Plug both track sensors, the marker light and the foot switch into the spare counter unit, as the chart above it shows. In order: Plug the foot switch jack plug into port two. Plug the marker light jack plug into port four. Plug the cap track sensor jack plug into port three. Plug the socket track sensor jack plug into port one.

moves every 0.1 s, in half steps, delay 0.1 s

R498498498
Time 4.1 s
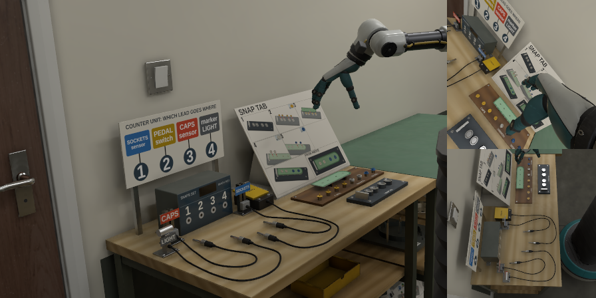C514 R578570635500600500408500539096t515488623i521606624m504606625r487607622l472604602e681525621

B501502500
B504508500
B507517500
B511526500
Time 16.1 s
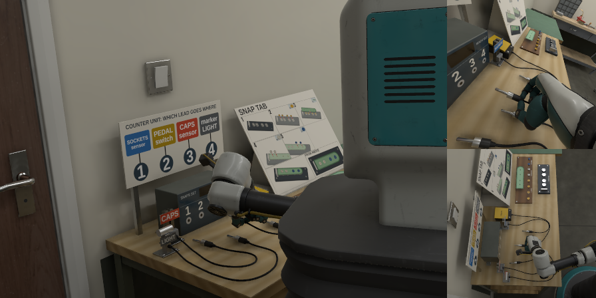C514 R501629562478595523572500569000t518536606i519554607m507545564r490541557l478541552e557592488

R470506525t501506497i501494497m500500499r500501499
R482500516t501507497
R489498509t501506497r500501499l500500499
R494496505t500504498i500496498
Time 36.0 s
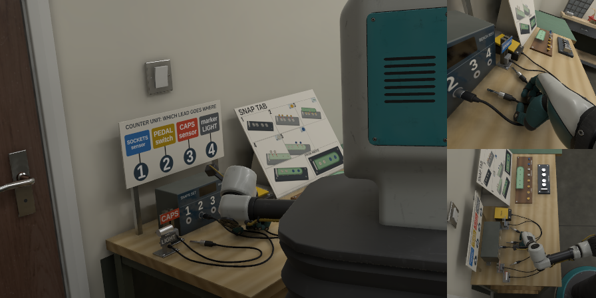C514 R505638572472593526568500573006t518532606i518562608m506543574r490541564l479539559e565592492

R492494505500508500500
R489494509500514500500r500499501
R487498511500516500500r500499501
R487500509500514500500
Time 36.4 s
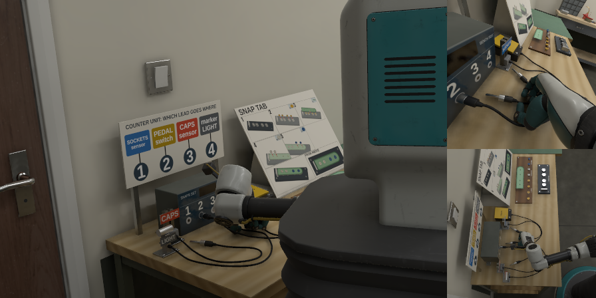C514 R503637574475593528574500567006t518532606i518562608m506544574r490540566l479539559e560591494

R490502505498508498500
R496502500500504500500
R500500498500502500500
hold
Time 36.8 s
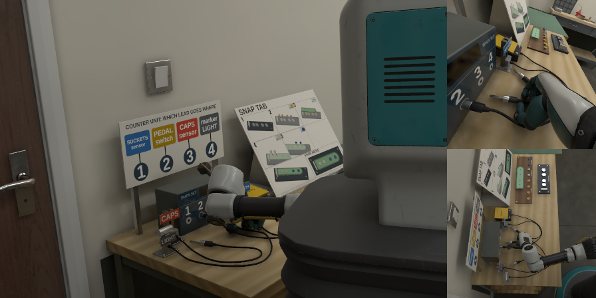C514 R502638575476593529577500564005t518533606i518562607m506544574r490540566l479539559e557590494

Rt499499501
Ri500499501
R498498496500492500500
R494496497500482500500
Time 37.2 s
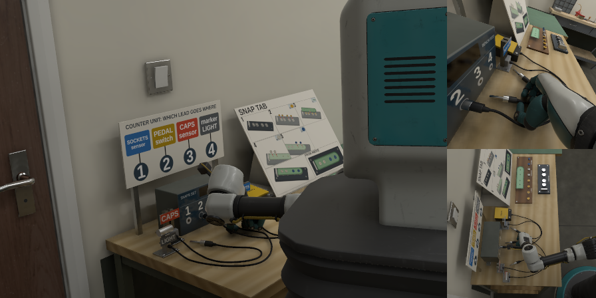C514 R502638575476593528576500565005t518533606i518562608m506544574r490540566l479539559e557590494

R490498499500474500500
R490500501500472500500
R494502501500478500500
R498504500
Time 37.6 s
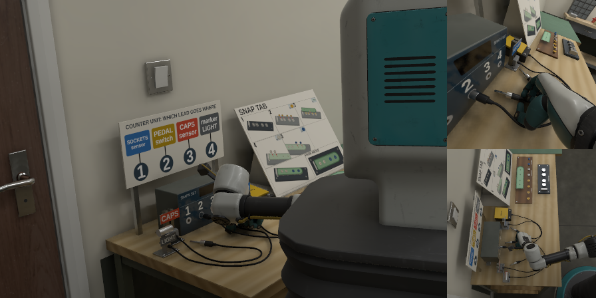C514 R500638575472593524565500576005t517533606i518561608m506544574r490540566l479539559e560591494

R498504500
Ri500501500
hold
hold
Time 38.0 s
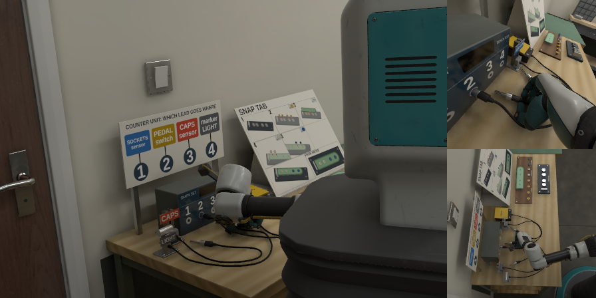C514 R500638575471593523562500578005t517533606i518561608m506544575r490540566l479539559e561591494

hold
hold
R500504498500500500500t500503501i500496500
Rt500504501
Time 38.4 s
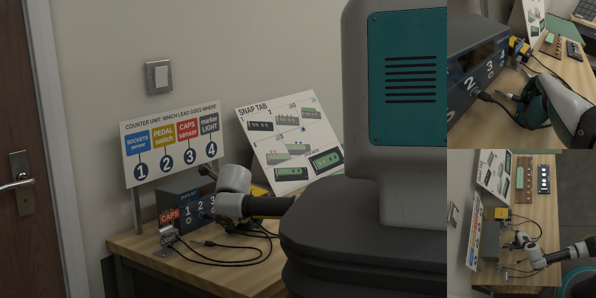C514 R500638575471593523562500578005t517533606i518561608m506544575r490540566l479539559e561591494

Ri500495500
Ri501495500
hold
Rt500500499i500498499m500500499
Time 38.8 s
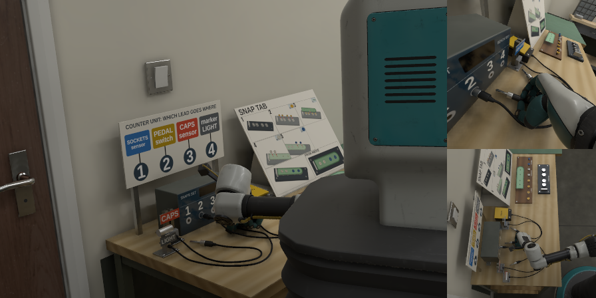C514 R500638575470593523562500578000t518536606i519557608m506544575r490540566l479539559e561591494

Rt501504497i501495497m500500497r500500498l500500498
Rt501508495i502492495r500500497
R502500498m500500497r500500497l501500497
R502492498t500508497m500500497r500500497
